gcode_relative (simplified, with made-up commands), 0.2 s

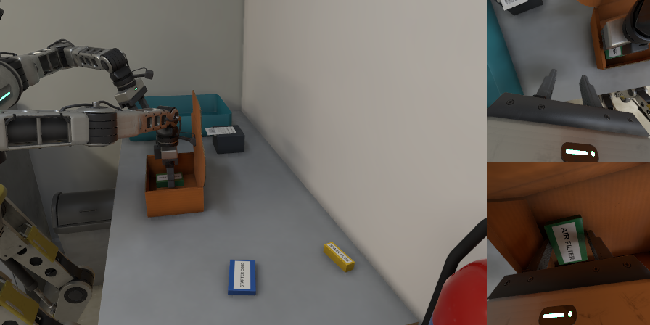R 471 144 20, 0 0 -100, -1 -100 0, 67. L 407 290 177, 38 2 -92, -43 -88 -20, 45. Base. Camera 439 -877 562, 24 87 -43, 97 -25 3

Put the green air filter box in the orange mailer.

T1 G91 G1 X-0.9 Y0.0 Z14.0
